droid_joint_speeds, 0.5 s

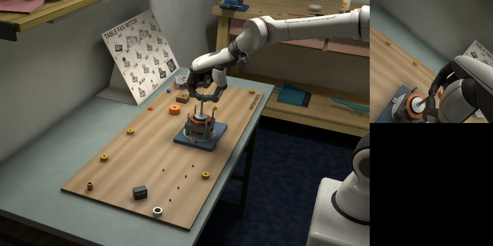R joints 10 -8 115 4 39 -31, 601 -44 151, 8 -1 -100, 100 4 8, 0, tips 26 54 154, 27 77 156, 9 64 89, -15 60 79, -31 59 73. Torso joints 335. Base. Camera 213 1103 766, 31 -81 -50, -92 -38 4

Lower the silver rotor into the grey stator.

[0.00, 0.01, 0.03, 0.02, -0.04, 0.00, 1.00, 0.000, 0.000, 0.000, 0.000, 0.000, 0.000, 0.000, 0.000, 0.000, 0.000, 0.000, 0.000, 0.000, 0.000, 0.000, 0.000, 0.000, 0.000, 0.000]
